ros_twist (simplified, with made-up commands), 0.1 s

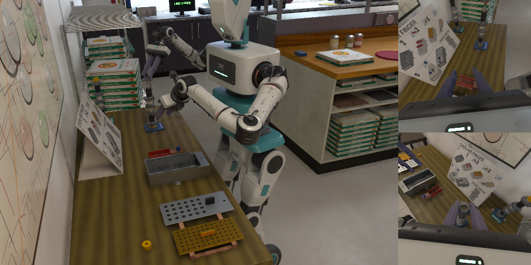R 340 -403 313, 63 31 -71, 44 -90 0, 33. L 415 -56 235, 13 -70 -71, -98 -18 0, 50. Base. Camera 921 1160 818, -44 -77 -46, -86 50 -3

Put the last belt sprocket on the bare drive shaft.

right_twist: {linear: {x: 0.001, y: 0.009, z: -0.057}, angular: {x: 0.04, y: 0.00, z: 0.04}}
right_gripper: {position: 0.001}
left_twist: {linear: {x: 0.000, y: 0.000, z: 0.000}, angular: {x: 0.00, y: 0.00, z: 0.00}}
left_gripper: {position: 0.050}
cmd_vel: {linear: {x: 0.000, y: 0.000}, angular: {z: 0.00}}
